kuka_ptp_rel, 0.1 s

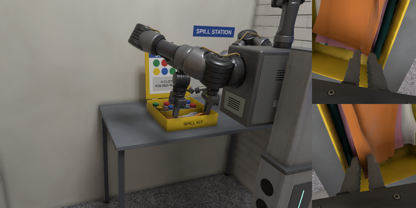R joints 105 -13 -113 107 -66 -5 117, 422 54 880, 23 1 -97, 97 3 23, 13. L joints 109 33 -126 136 -63 -16 98, 415 249 880, 18 1 -98, -98 -3 -18, 13. Torso joints 703. Base. Camera -639 727 1340, 89 -31 -33, -31 -95 4

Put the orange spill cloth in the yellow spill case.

R: PTP_REL {A1 0.70, A2 0.93, A3 1.22, A4 -0.79, A5 -0.08, A6 3.08, A7 -1.48}
L: PTP_REL {A1 1.47, A2 0.36, A3 0.78, A4 -0.65, A5 -0.25, A6 3.73, A7 -0.77}
